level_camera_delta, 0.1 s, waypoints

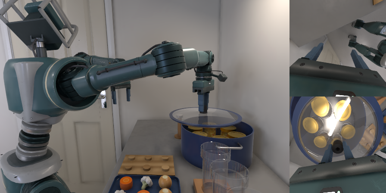R 247 180 712, 0 100 0, -69 0 -73, 31. L -140 179 955, 0 100 -1, -69 -1 -73, 90. Base. Camera 392, -1 17 99, 100 4 0

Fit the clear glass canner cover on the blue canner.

R512498497500501500491 L500499500 B499500500
